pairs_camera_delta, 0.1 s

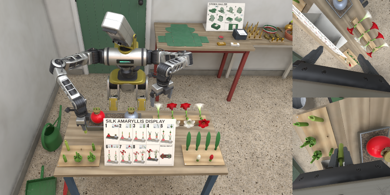R -380 184 1403, -3 74 68, -3 -68 74, 15. L 82 15 1268, -3 73 68, 81 -38 44, 110. Base. Camera 1254, 3 -73 -68

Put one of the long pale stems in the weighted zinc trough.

R: position x=+23 y=-59 z=+17 rotation rx=+0.5 ry=+0.1 rz=-0.1 grip=-15 | base forward=+0 left=+0 turn_left=+0.0
